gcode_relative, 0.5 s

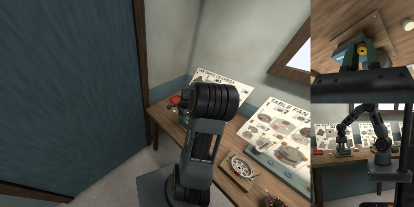R 420 -182 91, 1 0 -100, 100 -5 1, 19. Base. Camera 20 141 650, 70 -22 -68, -30 -95 0

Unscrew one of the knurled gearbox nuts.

G91 G1 X0.7 Y-0.1 Z0.1 A-0.3 B0.1 C36.5 S29.4
